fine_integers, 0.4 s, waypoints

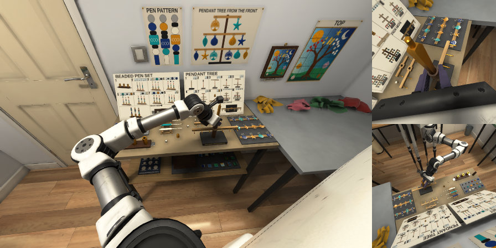R 616 -393 132, 11 -70 -71, -99 -15 0, 22. Base. Camera 246 -37 542, 68 -33 -66, -44 -90 0
61611,-39256,13168,19147,-16397,7886,2191,0,0,0

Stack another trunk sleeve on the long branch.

61639,-39267,13090,19086,-16440,7926,3592,-2,1,0
